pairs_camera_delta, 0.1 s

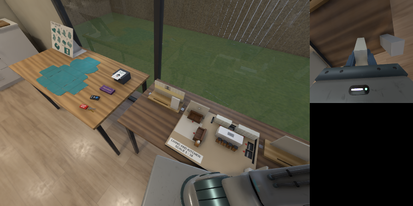R 704 452 481, 0 62 78, 63 61 -48, 31. Base. Camera 777, 0 -63 -78

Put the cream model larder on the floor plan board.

position x=-12 y=-37 z=+7 rotation rx=+0.0 ry=+10.0 rz=+12.5 grip=-12 | base forward=+0 left=+0 turn_left=+0.0
